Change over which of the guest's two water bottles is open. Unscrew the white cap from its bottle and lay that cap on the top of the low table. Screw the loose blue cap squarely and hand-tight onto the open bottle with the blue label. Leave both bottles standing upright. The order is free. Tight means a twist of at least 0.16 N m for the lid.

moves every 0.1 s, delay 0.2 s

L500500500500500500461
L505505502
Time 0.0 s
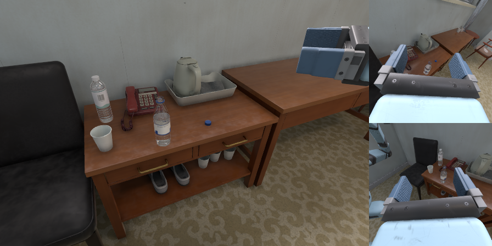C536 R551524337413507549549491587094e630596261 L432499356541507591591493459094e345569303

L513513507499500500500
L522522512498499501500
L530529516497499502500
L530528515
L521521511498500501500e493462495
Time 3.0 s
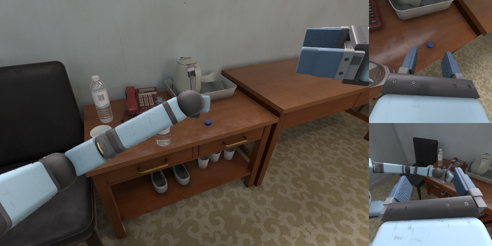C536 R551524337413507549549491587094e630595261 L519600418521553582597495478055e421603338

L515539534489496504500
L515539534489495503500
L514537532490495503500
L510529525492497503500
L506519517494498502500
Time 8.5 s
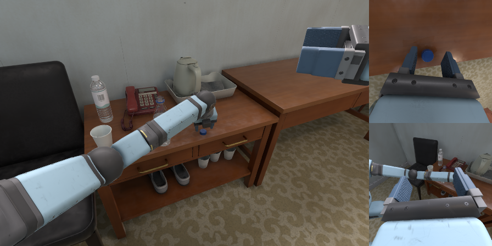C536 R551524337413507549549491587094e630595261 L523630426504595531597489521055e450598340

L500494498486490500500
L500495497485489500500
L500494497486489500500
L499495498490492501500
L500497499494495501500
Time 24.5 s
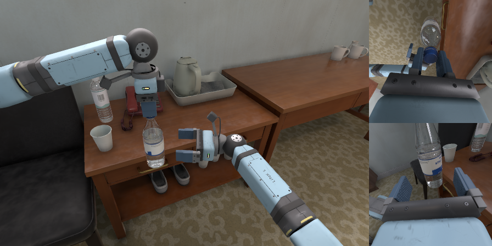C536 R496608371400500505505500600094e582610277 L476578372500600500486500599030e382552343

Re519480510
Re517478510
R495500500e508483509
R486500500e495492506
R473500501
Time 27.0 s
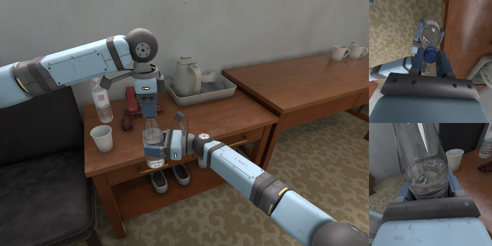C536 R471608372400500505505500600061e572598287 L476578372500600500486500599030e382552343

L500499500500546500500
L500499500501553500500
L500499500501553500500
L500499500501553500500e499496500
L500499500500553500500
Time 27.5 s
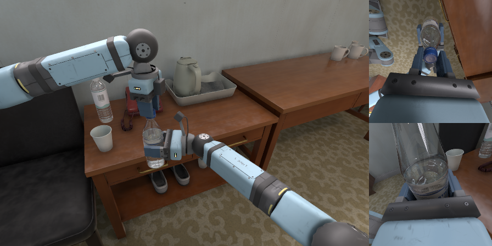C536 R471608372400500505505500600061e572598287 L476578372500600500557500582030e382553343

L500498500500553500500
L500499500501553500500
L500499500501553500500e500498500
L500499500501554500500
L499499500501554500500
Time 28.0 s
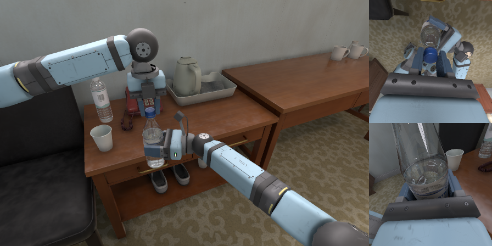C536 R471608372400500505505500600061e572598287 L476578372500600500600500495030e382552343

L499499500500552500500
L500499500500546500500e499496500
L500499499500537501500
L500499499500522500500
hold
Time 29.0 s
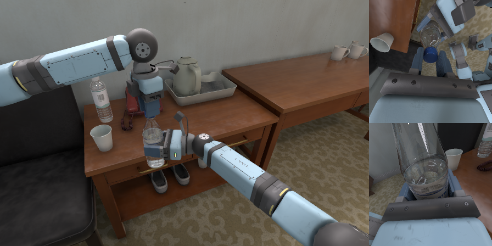C536 R471608372400500507507500600061e573598287 L476578372500600500556500417031e382551343

hold
hold
hold
R507500500
R516500499 L500498500
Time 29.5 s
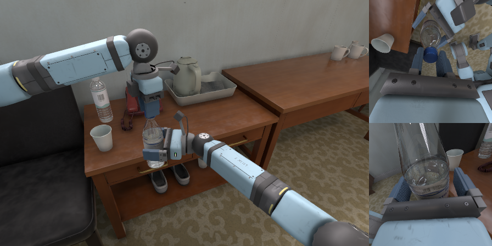C536 R471608372400500505505500600094e572598287 L476578372500600500555500416031e382551343

R527500498 L499497502500498500500
R536500498 L497496505500496500500
R540500498 L495494511500492500500
R539500498e529499493 L494493518500487500500
R530500499e522498495 L496495527501484501500
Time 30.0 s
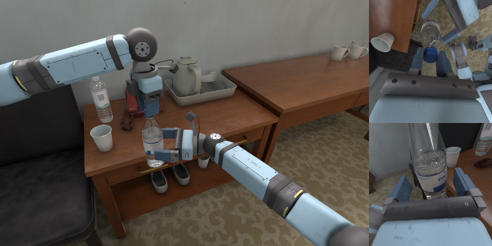C536 R486608371400500505505500600094e585599284 L475577375500600500560499420031e382551343

R519499499 L500497536501483501500
R509500499 L505501545500483500500
L509505549500483500500
L510511545501485500500
L510516538501488500500
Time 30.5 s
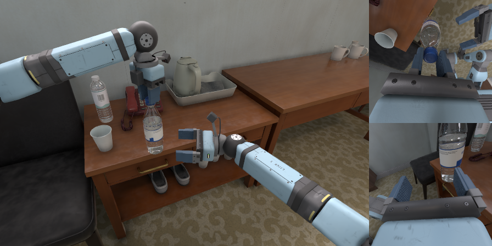C536 R496608371400500505505500600094e592599282 L475577393500600499581500441031e391551348

L507517527501492500500
L504516517501496500500
L502511507
L501507502500499500524
hold
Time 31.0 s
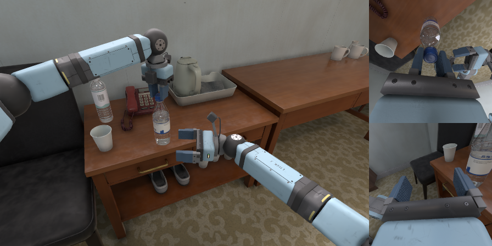C536 R496608371400500505505500600094e592599282 L479586409500600500589500455031e399554351

hold
hold
hold
hold
L499489500e498491500
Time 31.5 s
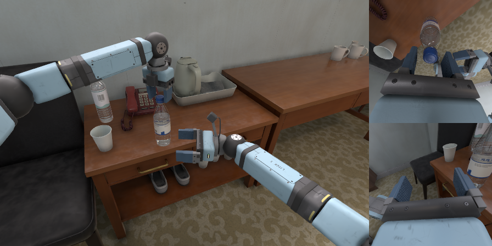C536 R496608371400500505505500600094e592599282 L479587409500600500590500456055e399555351

L496476500501499499500
L487465501504497497500
L476461503507494495500
L467462504510492493500
L462464505510491492500
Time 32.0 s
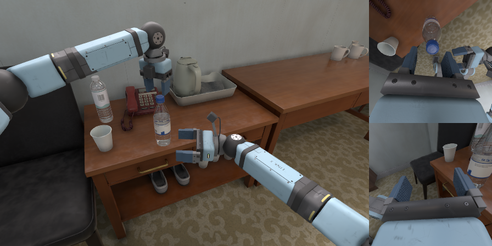C536 R496608371400500505505500600094e592599282 L475576409503600504591499459055e393549349

L458469509508489493500
L456475515506488494500
L455485520502487495500e478493487
L455494525499487497500
L455501529497487499500
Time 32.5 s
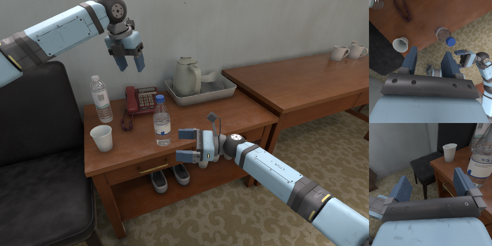C536 R496608371400500505505500600094e592599282 L450558416513597521598491480055e376545340

L457507531494487500500
L459513532493487501500
L460516533492487503500
L461517533492487504500
L462517533492487504500e526493516
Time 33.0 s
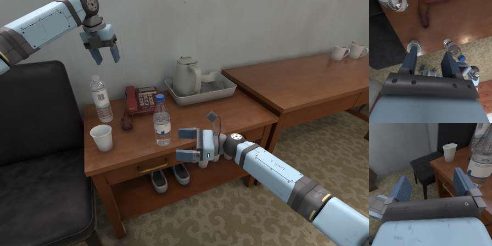C536 R496607371400500505505500600094e592599282 L429561432510599514599490503055e379544342

L463518532492487504500
L468518528494489504500
L479517519496493504500
L490512509498497503500
L497507504
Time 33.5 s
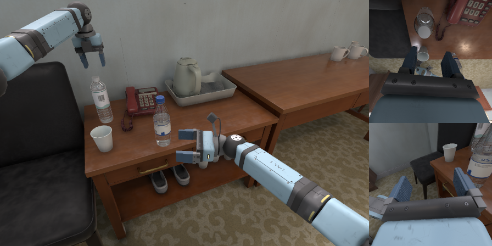C536 R496609371400500505505500600094e592599282 L408572449501600500596499527055e396542350

L499504502500499500500
hold
hold
hold
L500500500
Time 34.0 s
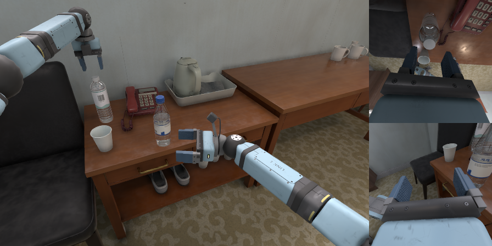C536 R496608371400500505505500600094e592599282 L407574450500600500596500529055e398542351

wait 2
L499507501
L498515502
L497522502
L497525501
L498519501
L499511500
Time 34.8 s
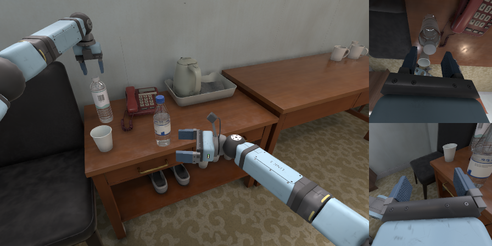C536 R496608371400500505505500600094e592599282 L406581450500600500596500529055e399546351

hold
L500501500
hold
L500500500500500500469
L500499500
hold
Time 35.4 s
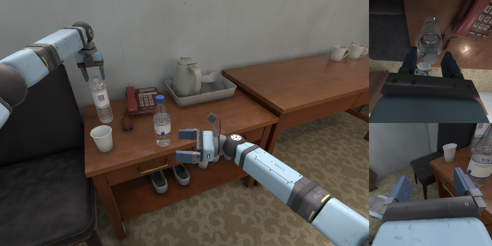C536 R496608371400500505505500600094e592599282 L406586450500600500596500529055e398547351

hold
hold
hold
hold
hold
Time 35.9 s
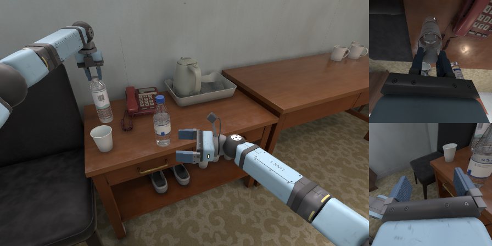C536 R496608371400500505505500600094e592599282 L406586450500600500596500529030e399547351

L500498500500500500492
L500495500
L500490500
L500483500
L501483500
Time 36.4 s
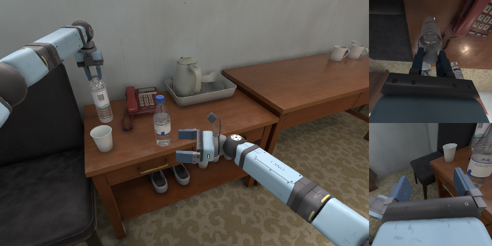C536 R496609371400500505505500600094e592599282 L406584450500600500596500529030e399546351

L501487499
L500492500
L500495500
L501497500
hold
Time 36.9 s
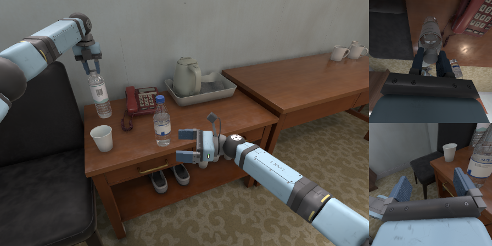C536 R496608371400500505505500600094e592599282 L406578451500600500596500529030e399544351

hold
L503495496
L507491492
L512485485500501500500e478499492
L518480479e474498489
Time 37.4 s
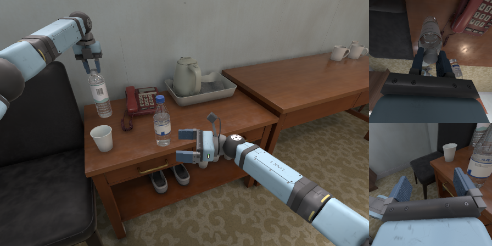C536 R496608371400500505505500600094e592599282 L408577449500600500596500529030e397544350

L523475473e475497489
L528472469e478498490
L530473467500501500500e481498490
R500500500 L531476466e485497492
L532482464499501500500e488499494
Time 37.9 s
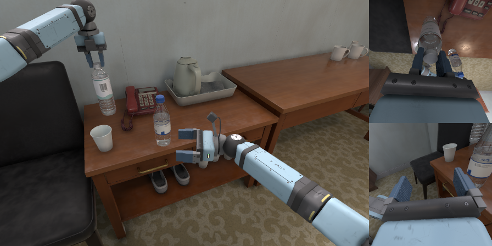C536 R496608371400500505505500600094e592599282 L421564434500600501596500527030e383543344

L533487463e490502494
L534494462499501499500e491503494
L534500462e492503495
L534505462
L534509463500501500500
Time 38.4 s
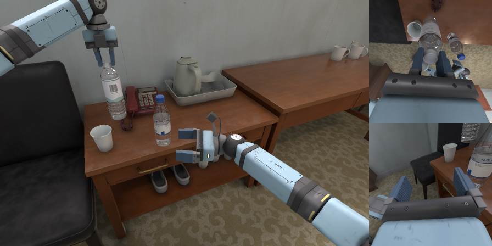C536 R496608371400500505505500600094e592599282 L441559411500600500597500526030e377544341

L534513464
L534515463499501500500
L533515463
L534516463500501499500
L534516464500501499500e507505504
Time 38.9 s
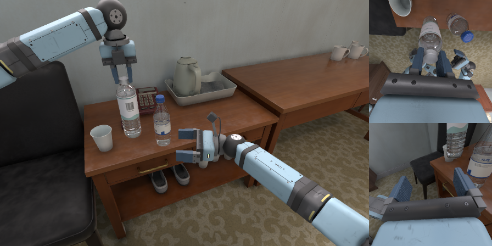C536 R496608371400500505505500600094e592599282 L457567393499600500597501524030e377548340

L533516465
L529513469500501500500
L524511473
L516508481
L510504489
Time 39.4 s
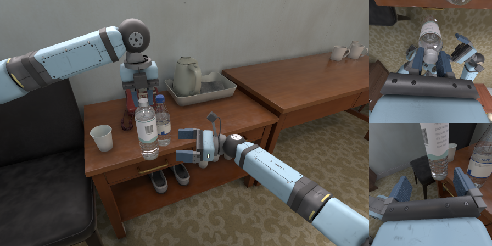C536 R496608371400500505505500600094e592599282 L473575375500600501597500523030e381552343

hold
L501499499
hold
hold
R492497500
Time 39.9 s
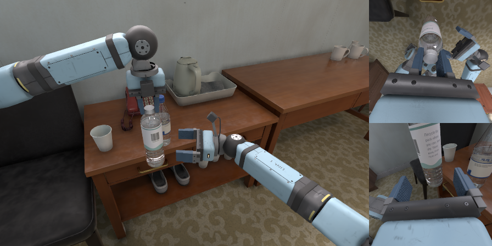C536 R496608371400500505505500600094e592599282 L476576372500600500597500523030e383553343

R481494501
R468491501
R460490502
R459493502
R464497501
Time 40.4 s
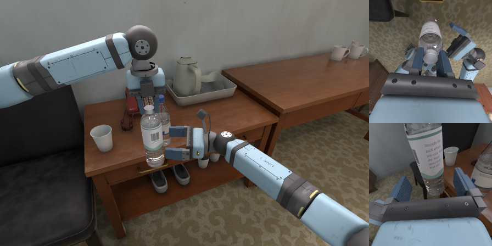C536 R483605372400500505505500600094e583597285 L476576372500600500597500523030e383553343

R475499501
R485499500
R493499500 L501499499
hold
L500499500
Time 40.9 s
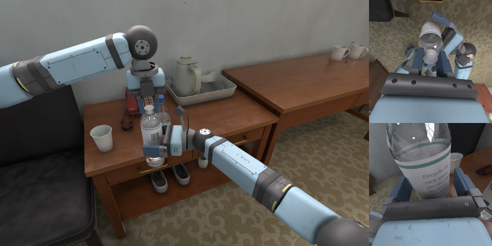C536 R470604372400500505505500600094e574596288 L476576372500600500597500523030e383553343

R501500500500500500460
R500500500500500500460
R500500500500500500460
R500500500500500500470
hold
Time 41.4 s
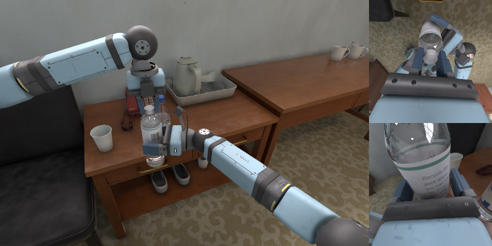C536 R471604372400500505505500600060e573596288 L476576372500600500597500523030e383553343

hold
hold
hold
hold
R500500499500500500495
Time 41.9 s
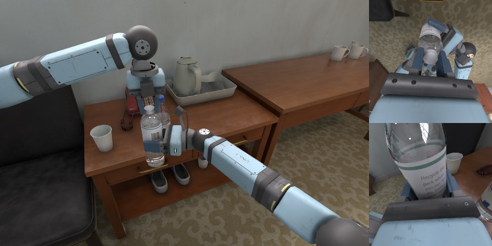C536 R471604372400500505505500600055e573596288 L476576372500600500597500523030e383553343

hold
hold
L500498500500489500500
L500498500500476500500
L500498501501463500500
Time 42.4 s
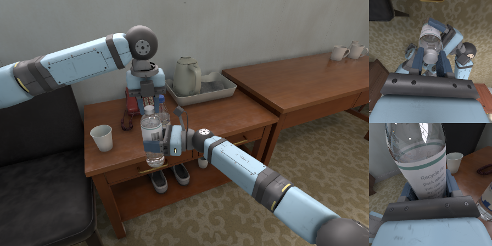C536 R471604372400500505505500600055e573596288 L476576372500600500596500528030e383553344

L500498501501454500500e500499500
L500498500501450500500
L500498500501450500500
L500499500500450500500e499498500
R500500500 L500499501501450499500
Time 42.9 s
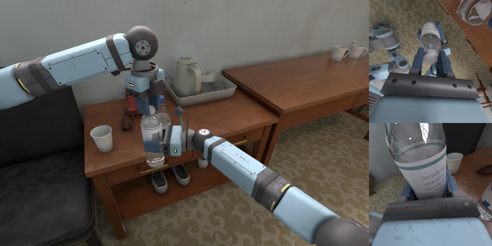C536 R471604372400500505505500600055e573596288 L476577372500600500543500590030e383554344

L500498500501450500500
L500498500501450500500
L500499500501450500500
L500499500500451500500e500498500
L500498501500451500500
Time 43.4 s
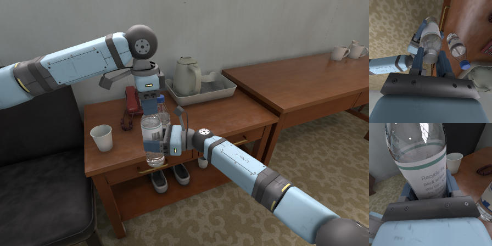C536 R471604372400500505505500600055e573596288 L476576372500600500451500587030e383554343

L500498500501450501500
R500500500500500500500 L500499500501448501500
L500499500500451500500
L500498500500469500500e499497500
hold
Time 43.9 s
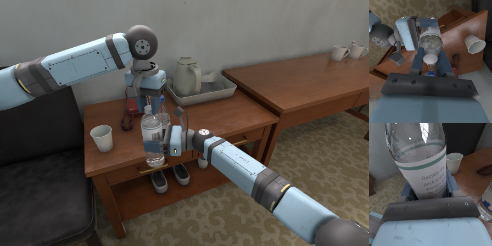C536 R470604372400500505505500600055e573596288 L476576372501600500400501505030e383554343

hold
hold
R500500499500500500540 L500499500
L500499500
hold
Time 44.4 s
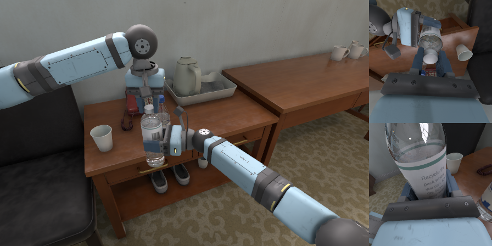C536 R471604372400500505505500600055e573596288 L476576372500600500400500502030e383553344

R500500500
hold
hold
hold
hold
